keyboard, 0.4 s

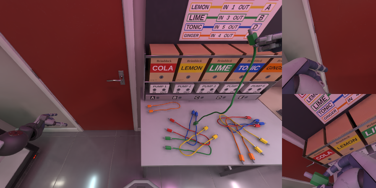R 335 102 323, -99 15 6, 13 54 83, 6, tips 11 27 104, 14 52 105, 5 38 52, -9 36 47. L -405 457 274, 37 77 53, 82 0 -58, 61, tips 13 11 103, 13 -89 104, 5 -37 63, -9 -34 56. Base. Head 0 45. Camera 648, 0 71 71, 100 0 0

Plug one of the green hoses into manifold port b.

R> x6 B -1 49 0.0
